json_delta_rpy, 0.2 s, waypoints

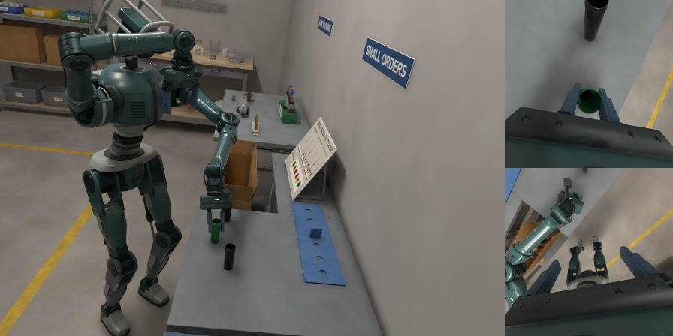R 401 -113 1301, 0 0 -100, 0 -100 0, 110. L 567 -85 882, 35 -30 -89, -64 -77 0, 33. Base. Camera 1224 -969 1685, -47 77 -44, 82 57 12

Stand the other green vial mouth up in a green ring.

{"left": {"position": {"x": -1.4, "y": -0.1, "z": 26.0}, "grip": 0.00}, "base": {"forward": 0.0, "left": -0.2, "turn_left": 0.0}}
